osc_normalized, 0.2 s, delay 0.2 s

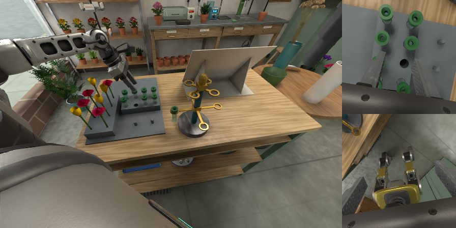R 327 -96 422, 0 0 -100, 0 -100 0, 110. L 439 432 149, 24 -31 -92, -80 -60 0, 43. Base. Head 30 48. Camera 108 39 484, 58 33 -74, 50 -87 0

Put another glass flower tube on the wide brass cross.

[0.000, 0.000, 0.000, 0.000, 0.000, 0.000, -1.00, 0.007, 0.064, -0.012, -0.004, -0.001, 0.023, 0.22, 0.000, 0.000, 0.000, 0.000, 0.000]
